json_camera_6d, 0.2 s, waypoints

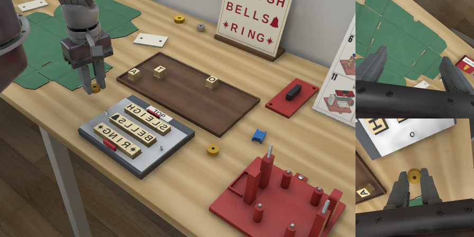R -192 -78 900, 1 75 66, -80 40 -45, 23. L -500 -354 930, 1 75 66, -95 -19 23, 94. Base. Camera 1396, -1 -75 -66
{"right": {"position": [-0.192, -0.078, 0.900], "rotation": [0.596, 0.525, -0.608, -0.803, 0.397, -0.445], "gripper": 0.023}, "left": {"position": [-0.500, -0.354, 0.930], "rotation": [-0.303, 0.630, -0.715, -0.953, -0.193, 0.233], "gripper": 0.094}, "base": [0.000, 0.000, 0.000]}

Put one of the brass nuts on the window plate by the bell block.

{"right": {"position": [-0.186, -0.079, 0.868], "rotation": [0.597, 0.522, -0.609, -0.802, 0.396, -0.447], "gripper": 0.000}, "left": {"position": [-0.500, -0.354, 0.930], "rotation": [-0.303, 0.631, -0.714, -0.953, -0.194, 0.233], "gripper": 0.094}, "base": [0.000, 0.000, 0.000]}
